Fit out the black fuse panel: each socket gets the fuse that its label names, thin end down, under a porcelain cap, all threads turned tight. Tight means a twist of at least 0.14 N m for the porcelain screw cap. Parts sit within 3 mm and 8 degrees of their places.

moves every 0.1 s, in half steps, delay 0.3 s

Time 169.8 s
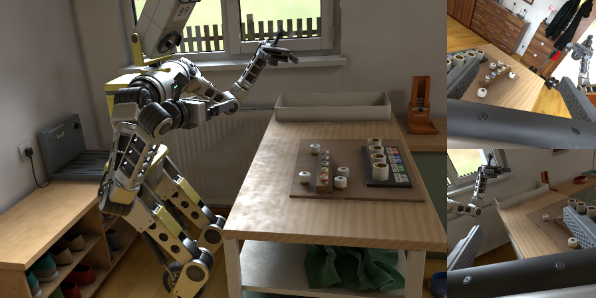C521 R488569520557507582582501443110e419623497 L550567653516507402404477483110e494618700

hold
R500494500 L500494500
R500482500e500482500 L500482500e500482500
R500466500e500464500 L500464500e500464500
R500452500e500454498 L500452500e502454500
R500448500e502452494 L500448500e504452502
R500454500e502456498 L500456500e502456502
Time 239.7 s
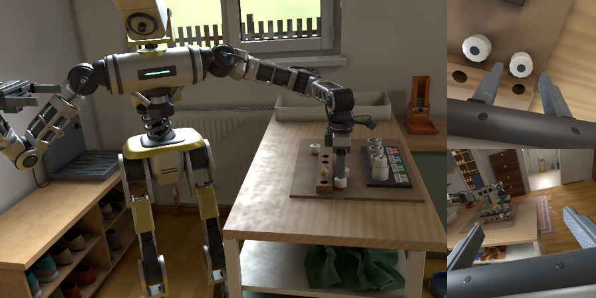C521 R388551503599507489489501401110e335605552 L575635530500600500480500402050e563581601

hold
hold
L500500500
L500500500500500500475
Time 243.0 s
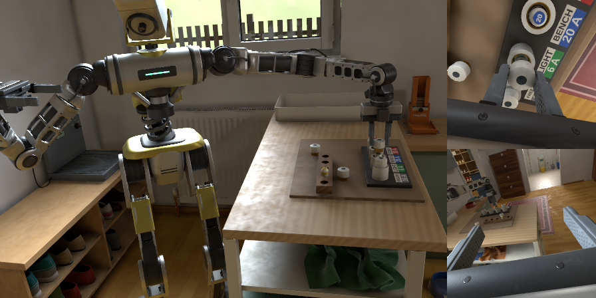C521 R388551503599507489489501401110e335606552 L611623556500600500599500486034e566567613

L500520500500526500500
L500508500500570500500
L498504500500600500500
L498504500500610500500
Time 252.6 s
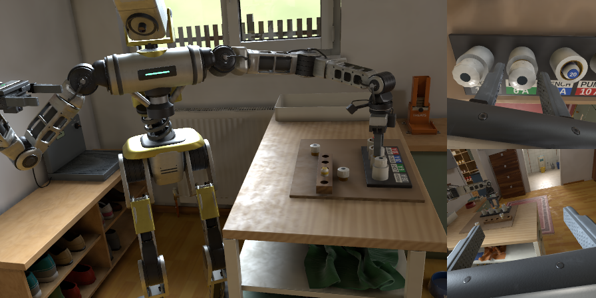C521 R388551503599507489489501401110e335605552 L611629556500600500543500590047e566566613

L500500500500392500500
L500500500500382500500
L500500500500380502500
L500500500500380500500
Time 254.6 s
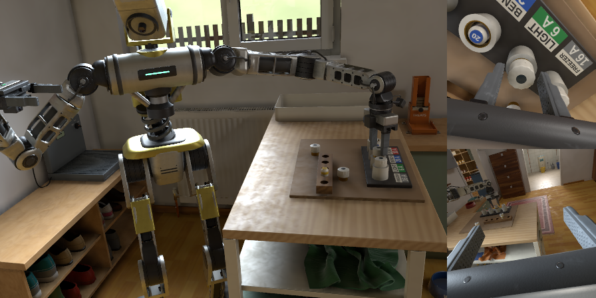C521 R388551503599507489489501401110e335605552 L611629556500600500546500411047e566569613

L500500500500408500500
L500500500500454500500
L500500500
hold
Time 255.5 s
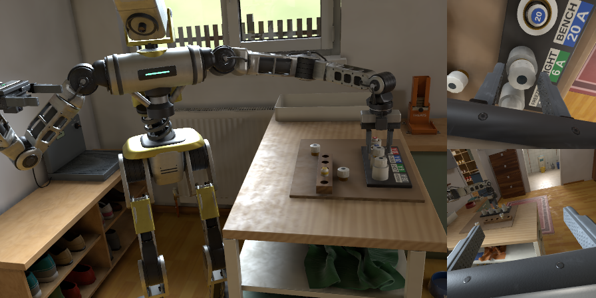C521 R388551503599507489489501401110e335605552 L611630556500600500598500479047e566569613

L500500500500526500500
L500500500500574500500
L500500500500608500500
L500500500500618500500
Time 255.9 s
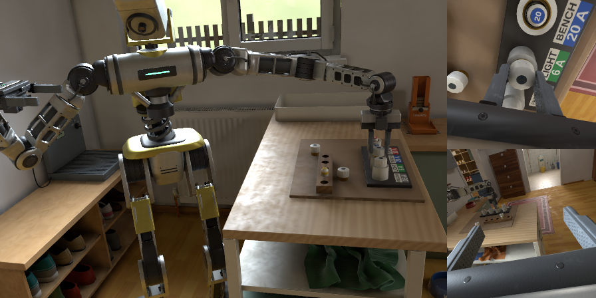C521 R388551503599507489489501401110e335605552 L611630556500600500597500476034e566569613

L500500500500620500500
L500500500500620500500
L500500500500620500500
L500500500500620500500
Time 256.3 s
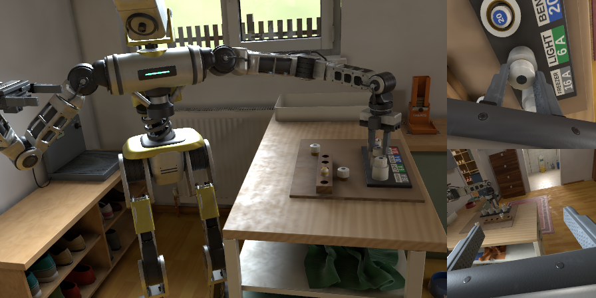C521 R388551503599507489489501401110e335605552 L611630556500600500552500415034e566568613

L500500500500620500500
L500500500500620500500e500508498
L500500500500620500500
L500500498500620500500
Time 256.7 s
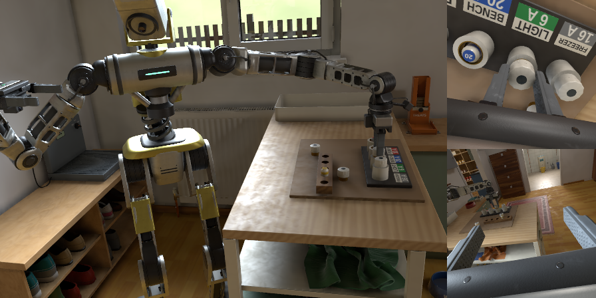C521 R388551503599507489489501401110e335605552 L611630556500600500466500406034e566567613

L500500498500620500500
L500500498500622500500
L500500498500622500500
L498500498498620500500
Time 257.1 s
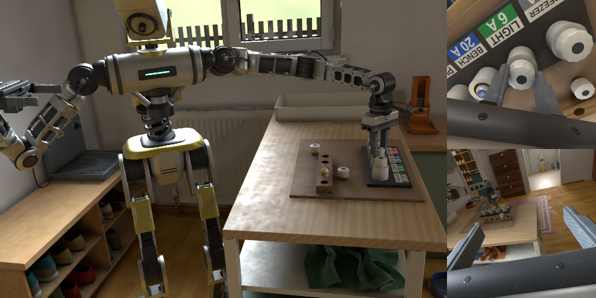C521 R388551503599507489489501401110e335606552 L611630557500600500409500458034e566568613

L498500498498620500500
L498500498500620500500
L498500498500620500500
L498500498500620502500
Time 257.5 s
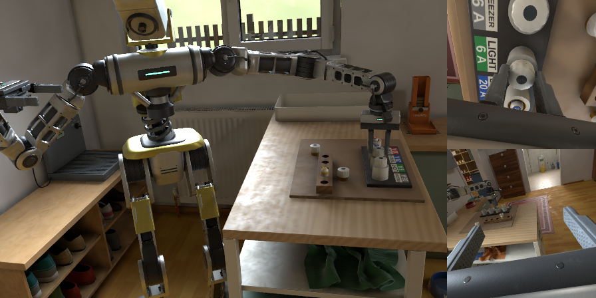C521 R388551503599507489489501401110e335606552 L611630557500600500416500554034e566567613

L498500498500620502500
L498500500500620500500
L498498500500594500500
L498498500500546500500
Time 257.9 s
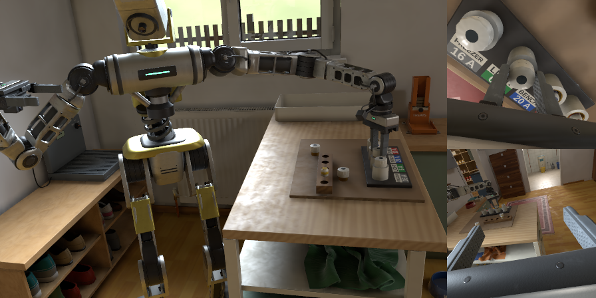C521 R388551503599507489489501401110e335606552 L611630556500600500479500598034e566567613

hold
hold
L498498500500500502513
hold
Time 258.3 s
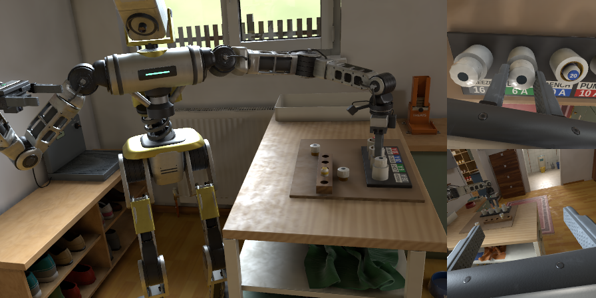C521 R388551503599507489489501401110e335606552 L611630556501600500543500590034e566566613

hold
hold
L500502500500492500500
L500502500500454500500
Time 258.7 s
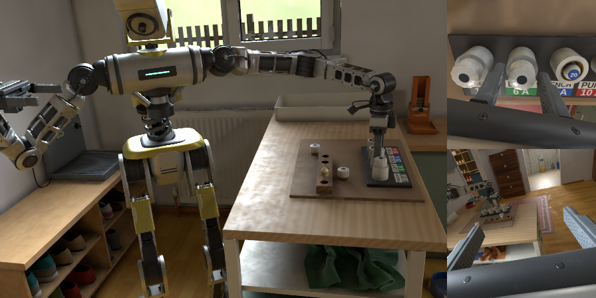C521 R388551503599507489489501401110e335605552 L611630556500600500543500590047e566567613

L500500500502414500500
L500500500502394500500
L500500500500390500500
L500500500500390500500
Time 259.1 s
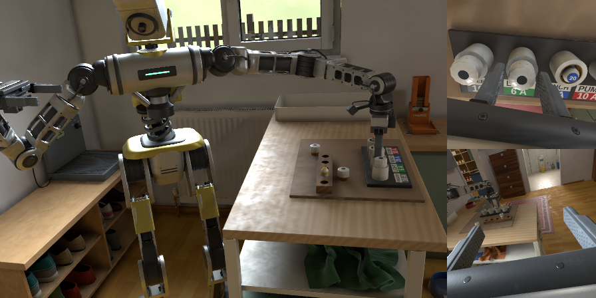C521 R388551503599507489489501401110e335606552 L611630556500600500521500598047e566567612

L500500500500390500500
L500500500500390500500
L500500500500390500500
L500500500500392500500e498506502
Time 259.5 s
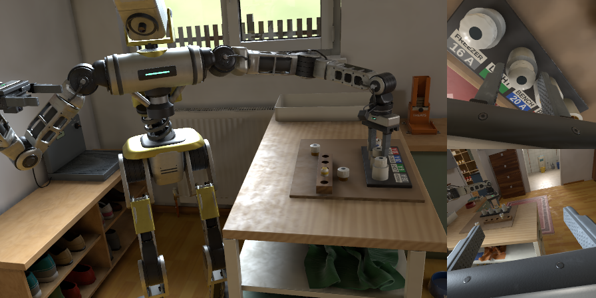C521 R388551503599507489489501401110e335606552 L611630556500600500443500582047e566567612

L500500500500392500500
L500500500500390500500
L500500500500390498500
L500500500502390500500
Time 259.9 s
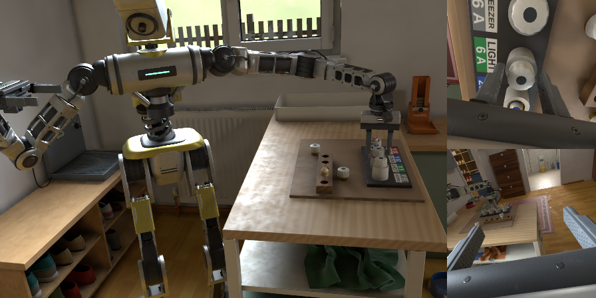C521 R388551503599507489489501401110e335606552 L611630556499600500401499515047e566568612

L500498500500390500500
L500500500500390500500
L500500502500390500500
L500500500500390500500
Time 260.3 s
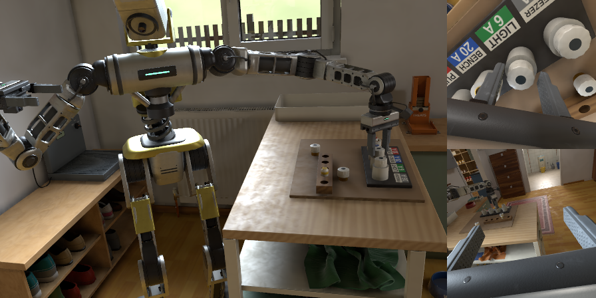C521 R388551503599507489489501401110e335606552 L611630556500600500422500437047e566568613

L500500500500392500500
L500500500500392500500e500508498
L500500500500398500500
L500500500500434500500
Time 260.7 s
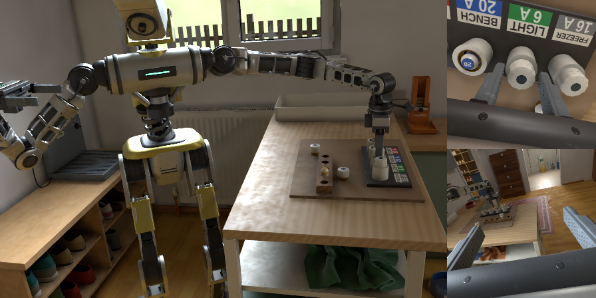C521 R388551503599507489489501401110e335606552 L611630556500600500493500400047e566568613

L500500500500476500500
L500500500
hold
L500500500500500500478
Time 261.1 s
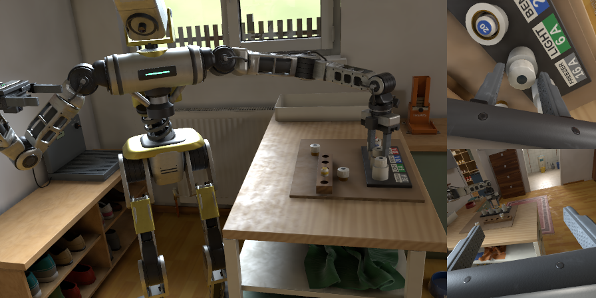C521 R388551503599507489489501401110e335606552 L611630556500600500550500413047e566569613

hold
hold
hold
L500500500500510500500
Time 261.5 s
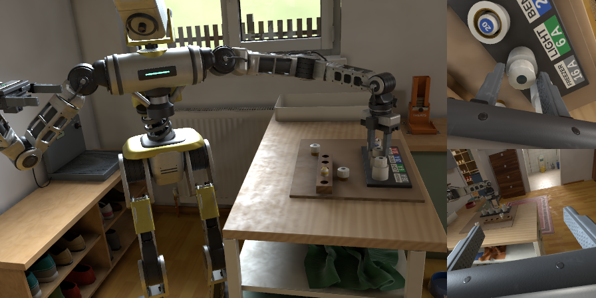C521 R388551503599507489489501401110e335606552 L611630556500600500550500413034e566569613

L500500500500550500500
L500500500500594500500
L500500500500614500500
L500500500500618500500
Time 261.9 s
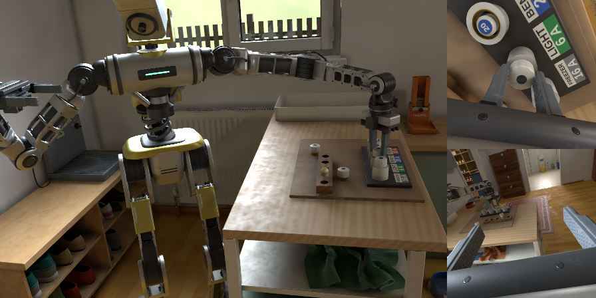C521 R388551503599507489489501401110e335606552 L611630556500600500543500410034e566569613

L500500500500618500500
L500500500500618500500
L500500500500618500500
L500500498500620500500
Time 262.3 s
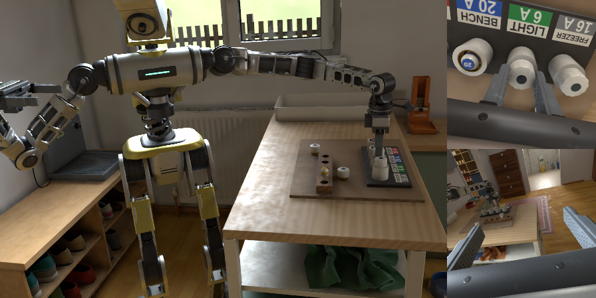C521 R388551503599507489489501401110e335606552 L611630556500600500452500412034e566568613

L500500498500620500500
L500500498500618500500
L500500498500618500500
L498500498500620500500
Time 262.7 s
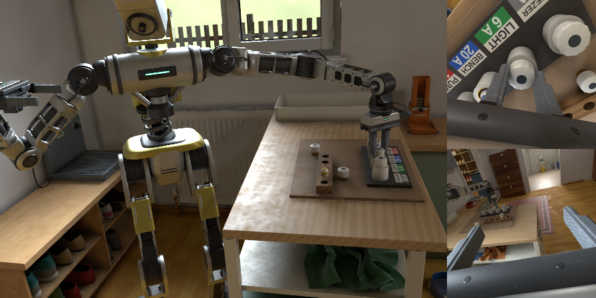C521 R388551503599507489489501401110e335606552 L611630556500600500402500482034e566568613

L498500498500620500500
L498500498500618502500
L498500498500618502500
L498500498500618502500
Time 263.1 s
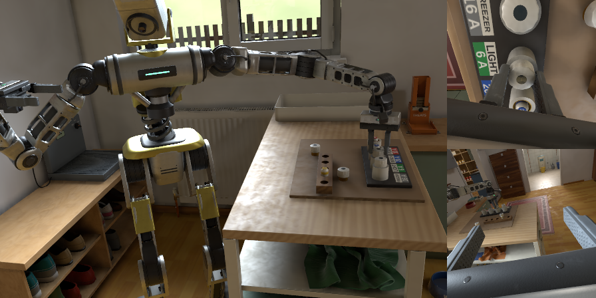C521 R388551503599507489489501401110e335606552 L611630556500600500424500565034e566567613

L498500500500612502500
L498500500500604500500
L498500500500588500500
L498500500500570500500
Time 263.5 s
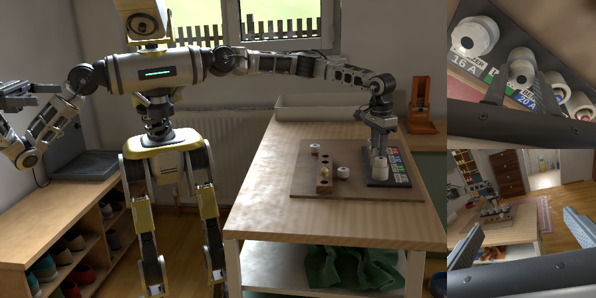C521 R388551503599507489489501401110e335606552 L611631556500600500499500600034e566567612

L498500500500542502500
hold
hold
hold
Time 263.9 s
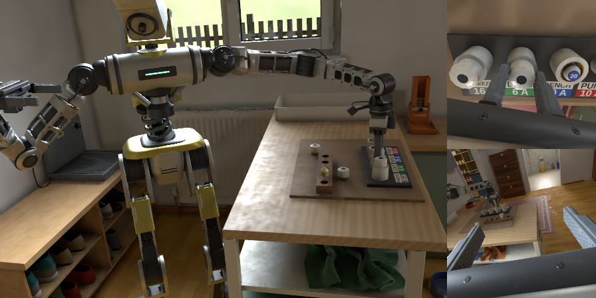C521 R388551503599507489489501401110e335606552 L611631556500600500547500588034e566566613

L500500498500502500516
hold
hold
hold
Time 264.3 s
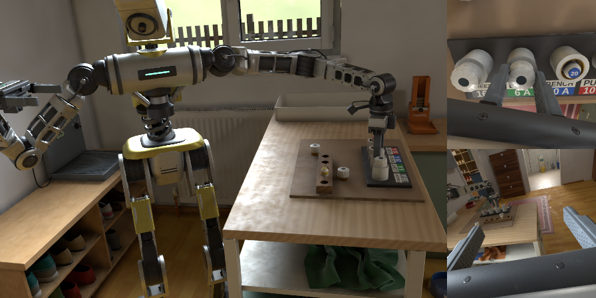C521 R388551503599507489489501401110e335606552 L611631556500600500548500587048e566567612

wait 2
L500482502500466498500
L498464500500430498500
L490458497500408500500
L480464493500400502500
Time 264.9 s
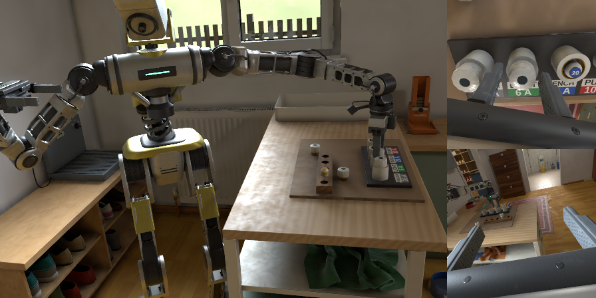C521 R388551503599507489489501401110e335606552 L611630556500600500546500589050e566566613

L469478490500396500500
L459490486500394500500
L455498484500394500500
L455500484500394500500
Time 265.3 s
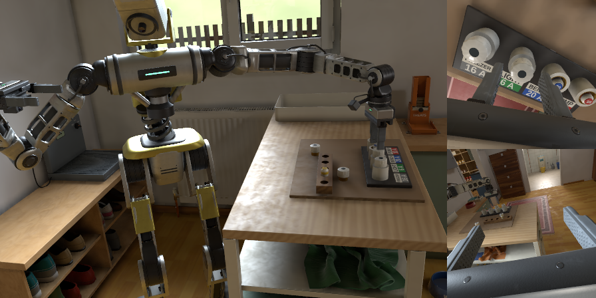C521 R388551503599507489489501401110e335606552 L608623555500600500489500599050e567563614

L453500486500394500500
L455500486498394500500
L455502484498394500500
L455502484500392502500
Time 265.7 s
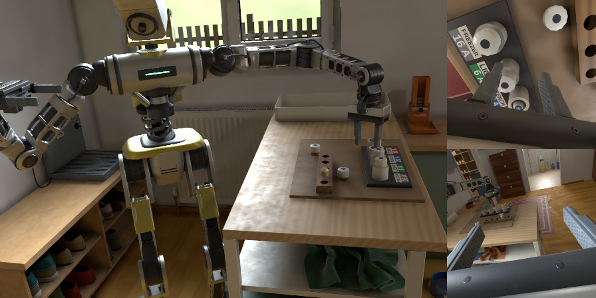C521 R388551503599507489489501401110e335606552 L598622552500600500416500554050e566558616

L455504484500394502500
L457508484500394500500
L463522488500394500500
L472534491500396500500
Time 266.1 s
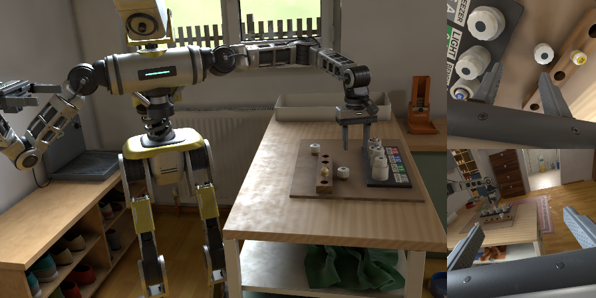C521 R388551503599507489489501401110e335606552 L588622548500600500403500478050e566557616

L484540495500410500500
L494536498500430500500
L500524500500462500500
L500508500500488500500
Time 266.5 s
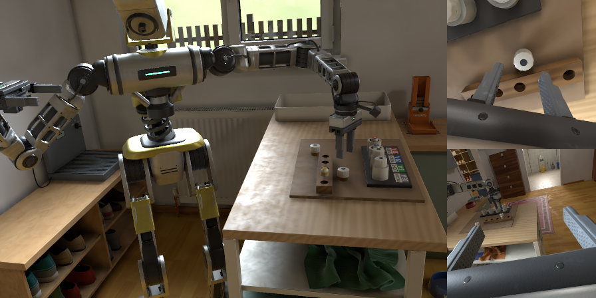C521 R388551503599507489489501401110e335606552 L581627546500600500445500416050e566561616

L500500500500498500500
hold
L500502500
L502518500
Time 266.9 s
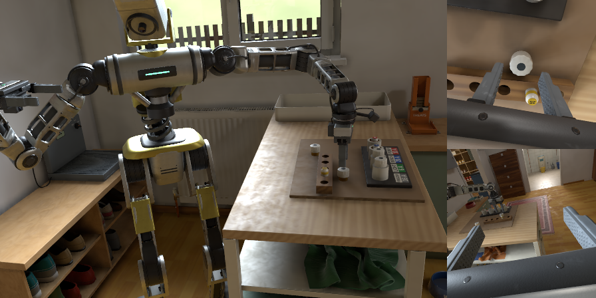C521 R388551503599507489489501401110e335606552 L581631546500600500467500405050e566562615

L502536500e498528496
L502542500
L500540500
L500524498
